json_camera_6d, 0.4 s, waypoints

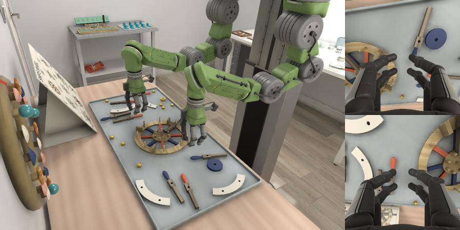R -158 -28 1077, -2 85 53, 60 44 -67, 25, tips 19 -20 147, 18 21 147, -18 21 147, -18 -20 146. L 73 90 902, -3 85 53, 36 51 -78, 25, tips 18 21 147, 18 -20 147, -18 -19 146, -18 19 146. Base. Camera 630, 3 -84 -54
{"right": {"position": [-0.158, -0.028, 1.077], "rotation": [0.799, -0.302, 0.519, 0.600, 0.438, -0.669], "gripper": 0.025, "thumb": [0.019, -0.020, 0.147], "index": [0.018, 0.021, 0.147], "middle": [-0.018, 0.021, 0.147], "ring": [-0.018, -0.020, 0.146]}, "left": {"position": [0.073, 0.090, 0.902], "rotation": [0.933, -0.170, 0.318, 0.360, 0.506, -0.784], "gripper": 0.025, "thumb": [0.018, 0.021, 0.147], "index": [0.018, -0.020, 0.147], "middle": [-0.018, -0.019, 0.146], "ring": [-0.018, 0.019, 0.146]}, "base": [0.000, 0.000, 0.000]}

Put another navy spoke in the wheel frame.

{"right": {"position": [-0.158, -0.029, 1.077], "rotation": [0.790, -0.308, 0.530, 0.612, 0.433, -0.662], "gripper": 0.026, "thumb": [0.019, -0.021, 0.147], "index": [0.018, 0.021, 0.147], "middle": [-0.018, 0.020, 0.147], "ring": [-0.018, -0.020, 0.146]}, "left": {"position": [0.136, 0.112, 0.892], "rotation": [0.986, -0.069, 0.151, 0.165, 0.529, -0.832], "gripper": 0.027, "thumb": [0.018, 0.022, 0.147], "index": [0.018, -0.021, 0.147], "middle": [-0.018, -0.022, 0.146], "ring": [-0.018, 0.021, 0.146]}, "base": [0.000, -0.001, 0.000]}
